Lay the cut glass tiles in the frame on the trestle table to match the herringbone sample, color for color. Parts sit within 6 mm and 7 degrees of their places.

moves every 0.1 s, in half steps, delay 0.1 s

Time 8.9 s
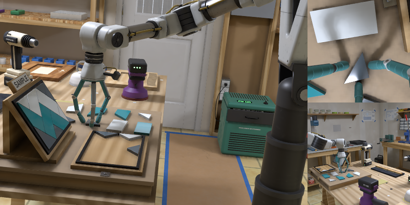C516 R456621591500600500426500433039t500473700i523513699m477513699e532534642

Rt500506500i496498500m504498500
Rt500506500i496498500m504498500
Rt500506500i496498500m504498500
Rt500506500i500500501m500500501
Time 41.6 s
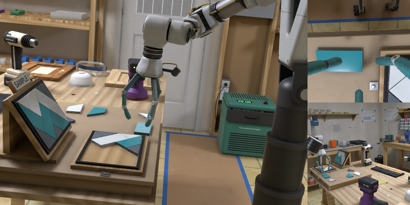C516 R500611580495600502434498425070t500458699i536521700m464521700e550536658

R504522517497546492500
R503514505498528496500
hold
hold
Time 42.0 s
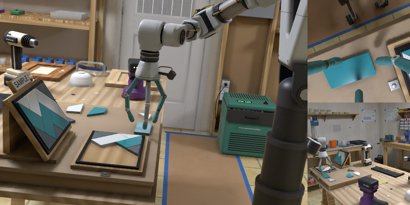C516 R501615583500600500416500445070t500458699i536521700m464521700e552537658

hold
R500510497
R500524497
R501534499
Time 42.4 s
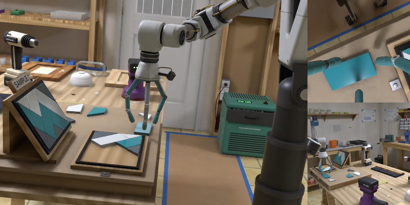C516 R500616583500600500416500445070t500458699i536521700m464521700e552538658

R501532499
R503520500
hold
R501500499
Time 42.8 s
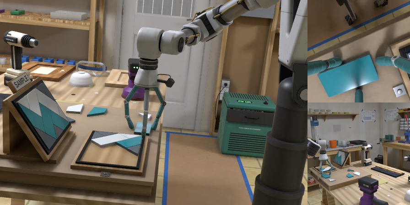C516 R500621583500600500416500445070t500458699i536520700m464521700e553540657

Ri500501500m499500500
hold
Rt500503500i497499500m502499500
Rt500505500i495498500m504498500
Rt500505500
Rt500505500i495498500m504498500
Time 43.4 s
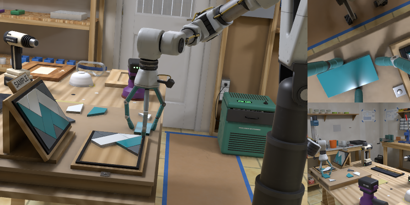C516 R500621583500600500416500445064t500463700i534519700m466520699e553540657

Rt500505500i496498500m504497500
Rt500505500i496498500m504497500
Rt500499500i496497500m504497500
Rt500504499i495497499m505497499
